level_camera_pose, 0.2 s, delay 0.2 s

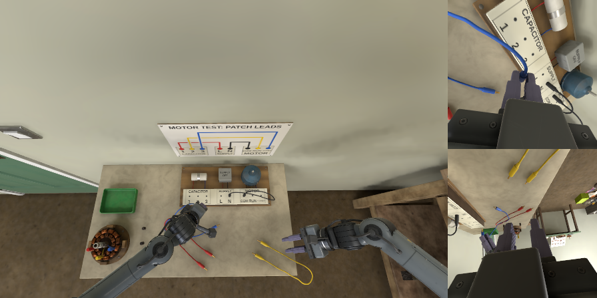R 231 820 -50, -70 70 -16, 22 0 -97, 26. L -92 871 82, 18 90 39, 60 -42 69, 11. Base. Head 0 69. Camera 1807, 0 93 36, 100 0 0
R558705237430570484522500403026 L477718270518590539560458569011 B500500500 E500500

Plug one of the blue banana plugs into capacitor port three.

R558705238 L480712274503582557591475532000
